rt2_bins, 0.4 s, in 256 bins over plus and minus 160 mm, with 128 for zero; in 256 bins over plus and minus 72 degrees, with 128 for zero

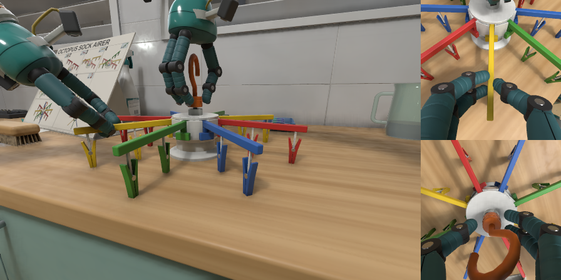R 541 26 996, 0 0 -100, -74 67 0, 36, tips 0 -27 146, 12 26 147, -12 26 146. L 479 158 954, 27 -60 -75, -91 -41 0, 3, tips 0 10 145, 12 -10 146, -12 -9 147. Base. Head 0 14. Camera 195 0 1002, 97 0 -25, 0 -100 0

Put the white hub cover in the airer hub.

0 128 130 128 128 128 217 182 128 128 128 128 128 128 128 128 128 128 128 128 128 128 128 255 128 128 128 128 128 128 128 128 128 128 128 128 128 128
